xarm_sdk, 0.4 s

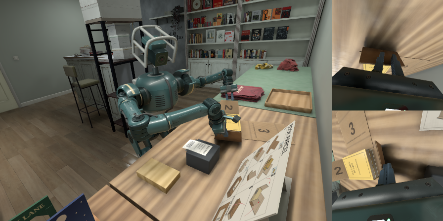R 486 52 83, 7 51 -86, 46 -78 -42, 0. L 298 416 85, 36 -28 -89, 81 56 15, 20. Base. Camera 841 -585 546, -71 56 -42, 65 76 -8
right.set_servo_cartesian([486.1, 51.6, 82.7, -153.9, -16.8, 22.1])
right.set_gripper_position(0)
left.set_servo_cartesian([297.7, 416.0, 84.9, 170.4, 25.2, 120.7])
left.set_gripper_position(157)
base.move(0.0, 0.0, 0.0)

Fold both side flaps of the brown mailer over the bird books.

right.set_servo_cartesian([470.7, 70.7, 92.1, -149.7, -16.8, 20.6])
right.set_gripper_position(408)
left.set_servo_cartesian([321.1, 377.4, 105.1, 170.4, 22.7, 120.4])
base.move(0.0, -0.1, 0.0)
